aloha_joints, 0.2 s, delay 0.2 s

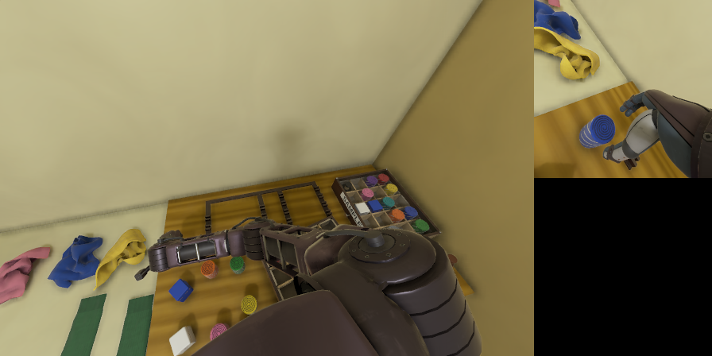R joints 37 -4 -75 70 0 -72 74, 466 140 920, 0 0 -100, 100 4 0, 61, tips 12 2 104, 20 76 106, 5 76 106, -8 34 56, -18 33 50. Torso joints 866. Base. Camera 116 -39 1587, 53 -33 -78, -52 -85 0
[0.650, -0.072, -1.314, 1.215, -0.004, -1.262, 1.284, 0.76, 0.012, 0.002, 0.104, 0.020, 0.076, 0.106, 0.005, 0.076, 0.106, -0.008, 0.034, 0.056, -0.018, 0.033, 0.050, 0.866, 0.000, 0.000, 0.000]

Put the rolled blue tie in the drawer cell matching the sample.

[0.671, -0.142, -1.369, 1.083, -0.004, -1.237, 1.386, 0.76, 0.013, 0.002, 0.104, 0.020, 0.077, 0.106, 0.005, 0.077, 0.106, -0.008, 0.034, 0.056, -0.018, 0.033, 0.050, 0.867, 0.000, 0.000, 0.000]
